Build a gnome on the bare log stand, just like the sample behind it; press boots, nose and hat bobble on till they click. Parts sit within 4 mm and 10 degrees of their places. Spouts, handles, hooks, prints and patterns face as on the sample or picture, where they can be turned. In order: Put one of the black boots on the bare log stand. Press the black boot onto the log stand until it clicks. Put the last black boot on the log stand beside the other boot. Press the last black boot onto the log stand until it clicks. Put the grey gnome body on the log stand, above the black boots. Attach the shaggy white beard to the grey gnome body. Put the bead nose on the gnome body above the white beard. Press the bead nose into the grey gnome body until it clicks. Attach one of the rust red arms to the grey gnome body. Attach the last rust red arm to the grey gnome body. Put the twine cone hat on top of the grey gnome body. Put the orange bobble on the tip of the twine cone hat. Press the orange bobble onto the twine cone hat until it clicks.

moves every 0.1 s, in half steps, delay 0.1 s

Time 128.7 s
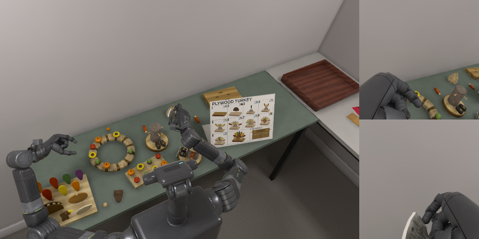C549 R511782503444558559535452580025t516519606i516575607m506543570r490541562l479539556e595809441 L406762434580558516519500402027t515482624i515424626m506456574r490460566l478461560e392790351

R477556470491530529500
R478562471489528528500
R479564473489528528500e442554460
R481568474489528528500e445550457
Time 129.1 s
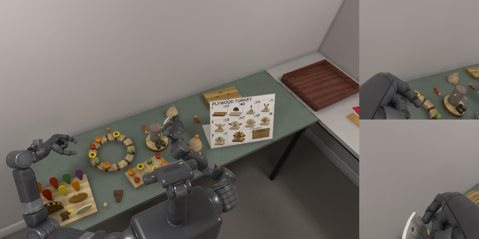C549 R506795497446551567560468573025t516519606i516575607m506543570r490541562l479539556e580824432 L406762434580558516519500402027t515482624i515424626m506456574r490460566l478461560e392790351

R481572477489530528500e447546453
R480578480489530528500e449544449
R481580484491528526500
R484582490492526525500
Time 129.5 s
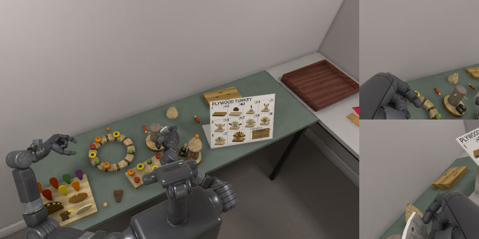C549 R503807494450547573576483563025t516519606i516575607m506543570r490541562l479539556e573830426 L406762434580558516519500402027t515482624i515424626m506456574r490460566l478461560e392790351

R489572496493520522500
R492562499493516516500e480516470
R497544503496512511500e489508483
R498530501498508507500
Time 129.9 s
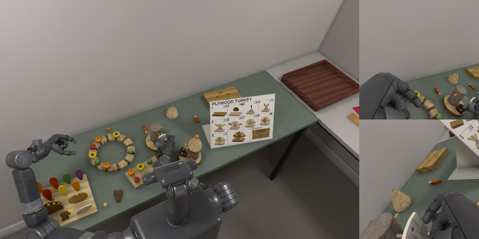C549 R500822494455543578586497552025t516519606i516575607m506543570r490541562l479539556e566836417 L406762434580557516519500402027t515482624i515424626m506456574r490460566l478461560e392790351

R501514502
R502504499498500501500
hold
hold
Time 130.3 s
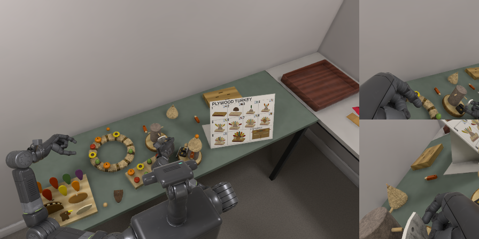C549 R500824494455543578586498550025t516519606i516575607m506543570r490541562l479539556e565836416 L406762434580557516519500402027t515482624i515424626m506456574r490460566l478461560e392790351

R503498500
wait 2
R504498502
hold
R504498502
hold
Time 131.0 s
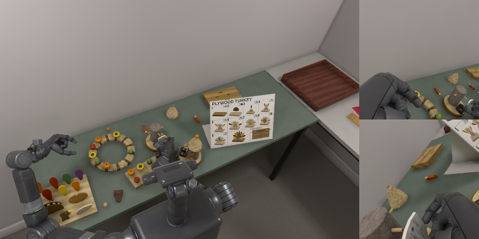C549 R500824494455543578586498551025t516519606i516575607m506543570r490541562l479539556e565836416 L406762434580557516519500402027t515482624i515424626m506456574r490460566l478461560e392790351

hold
R501498502
R500498503
R498498507
R495498510
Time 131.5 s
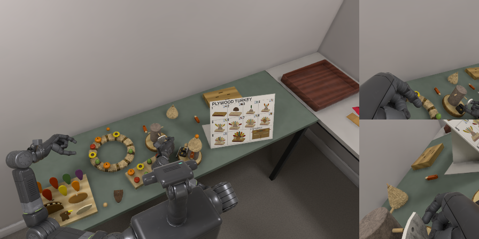C549 R500824495455543578586498551025t516519606i516575607m506543570r490541562l479539556e565836416 L406762434580557516519500402027t515482624i515424626m506456574r490460566l478461560e392790351

R495498512
R495498512
R496498511
R496498508
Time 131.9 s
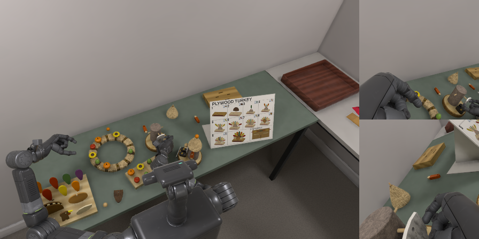C549 R498824497455543578586498551025t516519606i516575607m506543570r490541562l479539556e563836417 L406762434580557516519500402027t515482624i515424626m506456574r490460566l478461560e392790351

R498498504
R500498503
hold
hold
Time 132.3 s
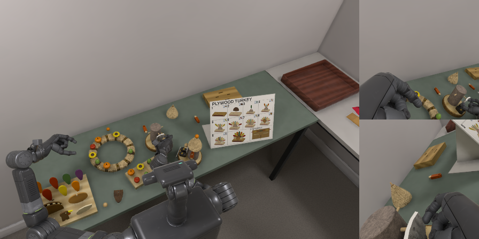C549 R497824499455543578586498551025t516519606i516575607m506543570r490541562l479539556e562835418 L406762434580557516519500402027t515482624i515424626m506456574r490460566l478461560e392790351

hold
R505498496
R506498492
R511498488
R511498485t499501500
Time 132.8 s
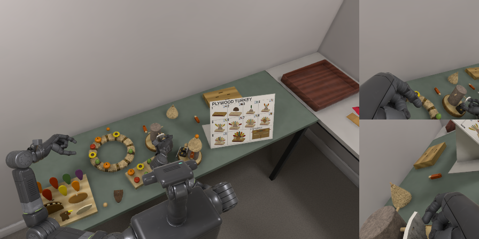C549 R498824498455543578586498551025t516519606i516575607m506543570r490541562l479539556e563836417 L406762434580557516519500402027t515482624i515424626m506456574r490460566l478461560e392790351

R512498487
R509498489
hold
R503498497
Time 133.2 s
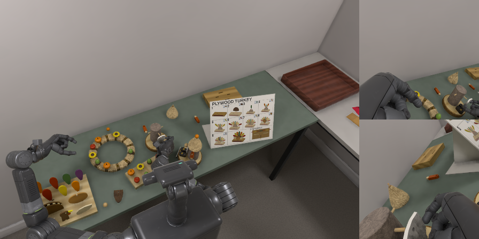C549 R499824496455543578586498551025t516519606i516575607m506543570r490541562l479539556e564836416 L406762434580557516519500402027t515482624i515424626m506456574r490460566l478461560e392790351

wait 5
R503498497
hold
hold
hold
L503488500
L504476502503502500500
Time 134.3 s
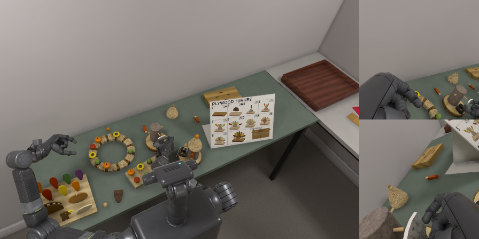C549 R499824495455543578586498551025t516519606i516575607m506543570r490541562l479539556e564836416 L406762434580557516519500402027t515482624i515424626m506456574r490460566l478461560e392790351

L506456508504508499500
L508446519507512499500
L519446547513518500500
L532458572517522499500
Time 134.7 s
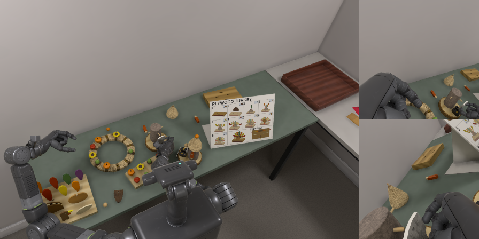C549 R499824495455543578586498551025t516519606i516575607m506543570r490541562l479539556e564836416 L406755435581557514515502401027t515482624i515424626m506456574r490460566l478461560e392786356

L548486593520524499500
L556510600520522499500
L562534597518518500500
L565544592518516503500
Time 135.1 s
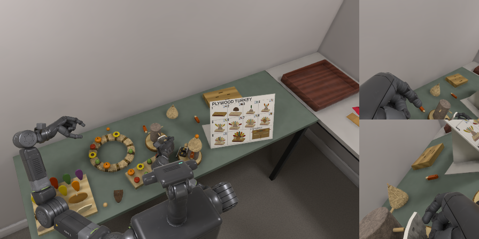C549 R499824495455543578586498551025t516519606i516575607m506543570r490541562l479539556e564836416 L415753453584554507498515401027t515482624i515424626m506456574r490460566l478461560e401782374

L567554582517514504500
L569560578515512505500
L571566574514510504500
L574570571514510507500
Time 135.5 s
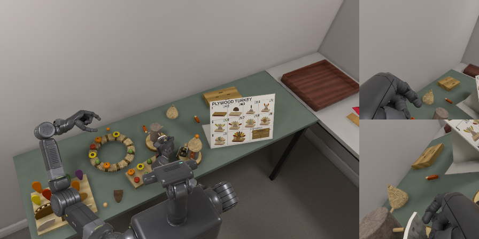C549 R499824495455543578586498551025t516519606i516575607m506543570r490541562l479539556e564837416 L428763469583556505488525404027t515482624i515424626m506456574r490460566l478461560e410785384

L573572564514510507500
L573574558514508507500
L572580554512508508500
L571582550512508511500
